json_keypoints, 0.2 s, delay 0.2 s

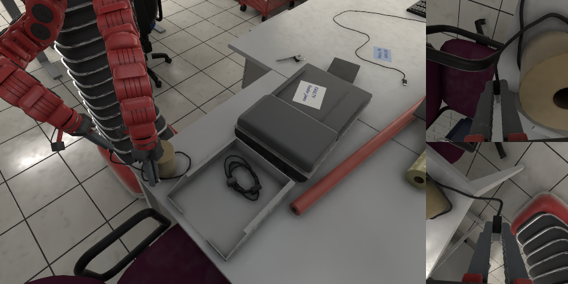R 399 -256 55, 19 36 -91, -82 -46 -35, 14. L 613 -221 63, 24 -17 -95, -36 90 -25, 9. Camera 981 -352 730, -42 43 -80, 69 72 2
{"right": {"points": [375.7, -299.2, 165.0, 412.4, -248.6, 61.1, 384.7, -264.3, 49.3]}, "left": {"points": [583.4, -200.8, 177.6, 607.5, -208.4, 59.4, 617.9, -234.4, 66.7]}}

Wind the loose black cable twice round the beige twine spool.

{"right": {"points": [375.6, -299.4, 165.0, 406.6, -252.0, 58.7, 390.3, -261.3, 51.7]}, "left": {"points": [610.7, -150.1, 180.7, 631.3, -170.2, 63.7, 648.0, -179.3, 69.9]}}
